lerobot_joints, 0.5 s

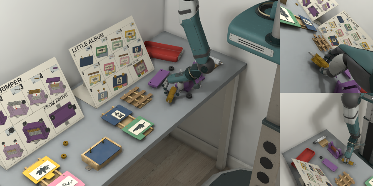R joints -24 93 109 -69 -3, 408 168 33, 17 5 -98, 89 43 17, 22, tips 16 29 124, 24 65 125, 6 66 125. Torso joints 936. Base. Camera -638 1428 1280, 56 -56 -61, -72 -70 -1
{"j1.pos": -23.7, "j2.pos": 93.4, "j3.pos": 108.6, "j4.pos": -69.0, "j5.pos": -2.6, "grip.pos": 23, "thumb_x.pos": 15.8, "thumb_y.pos": 28.5, "thumb_z.pos": 123.9, "index_x.pos": 23.8, "index_y.pos": 65.5, "index_z.pos": 125.2, "middle_x.pos": 6.3, "middle_y.pos": 66.2, "middle_z.pos": 125.2, "t1.pos": 935.5, "forward.pos": 0.0, "left.pos": 0.0, "turn_left.pos": 0.0}

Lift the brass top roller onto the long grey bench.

{"j1.pos": -23.6, "j2.pos": 95.1, "j3.pos": 106.7, "j4.pos": -68.9, "j5.pos": -2.6, "grip.pos": 8, "thumb_x.pos": 18.4, "thumb_y.pos": 51.5, "thumb_z.pos": 115.9, "index_x.pos": 22.0, "index_y.pos": 52.6, "index_z.pos": 121.2, "middle_x.pos": 5.9, "middle_y.pos": 54.7, "middle_z.pos": 121.0, "t1.pos": 935.6, "forward.pos": -0.1, "left.pos": 0.0, "turn_left.pos": 0.0}
